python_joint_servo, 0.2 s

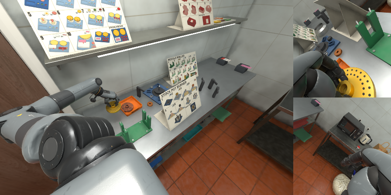R joints 45 99 -13 100 -85 83 -159, 510 -329 586, 0 0 -100, 100 0 0, 96, tips 17 -13 122, 29 106 123, 6 107 125, -18 107 121. L joints -53 56 39 93 103 -53 -56, 225 669 172, -1 2 -100, -99 17 1, 23, tips 16 -26 123, 25 -67 125, 6 -65 124, -14 -43 56. Torso joints 857. Base. Head 54 43. Camera 97 68 768, 43 60 -68, 81 -58 0
right.servo_j([0.790, 1.733, -0.231, 1.746, -1.490, 1.443, -2.777])
right.gripper.move(0.096)
right.move_thumb(0.017, -0.013, 0.122)
right.move_index(0.029, 0.106, 0.123)
right.move_middle(0.006, 0.107, 0.125)
right.move_ring(-0.018, 0.107, 0.121)
left.servo_j([-0.917, 0.983, 0.675, 1.624, 1.802, -0.930, -0.977])
left.gripper.move(0.023)
left.move_thumb(0.016, -0.026, 0.123)
left.move_index(0.025, -0.067, 0.125)
left.move_middle(0.006, -0.065, 0.124)
left.move_ring(-0.014, -0.043, 0.056)
torso.move(0.857)
base.move(0.000, 0.000, 0.000)
head.move(0.951, 0.749)

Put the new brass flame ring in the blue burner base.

right.servo_j([0.799, 1.722, -0.238, 1.739, -1.498, 1.448, -2.780])
left.servo_j([-0.918, 0.987, 0.675, 1.628, 1.800, -0.929, -0.970])
left.gripper.move(0.009)
left.move_thumb(0.022, -0.060, 0.110)
left.move_index(0.023, -0.047, 0.118)
left.move_middle(0.006, -0.050, 0.117)
left.move_ring(-0.013, -0.043, 0.056)
base.move(0.044, 0.000, 0.008)
